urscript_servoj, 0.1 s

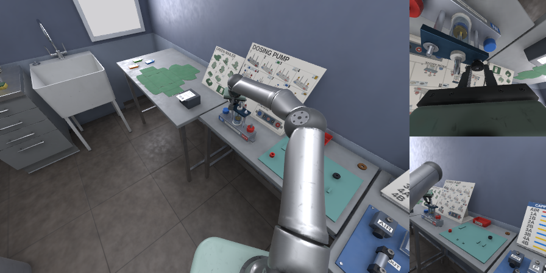R joints 8 65 56 61 -79 52 -127, 809 198 171, 58 1 -82, -1 100 0, 28. Torso joints 577. Base. Camera 9 169 729, 65 17 -74, 25 -97 0
servoj([0.1322, 1.1263, 0.9858, 1.0710, -1.3824, 0.9082, -2.2107])
rq_move(190)
set_torso([0.577])
set_base([0.000, 0.000, 0.0000])

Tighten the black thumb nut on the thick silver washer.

servoj([0.1093, 1.1238, 0.9650, 1.0556, -1.3872, 0.9304, -2.1544])
rq_move(255)
set_base([0.000, 0.000, -0.0003])
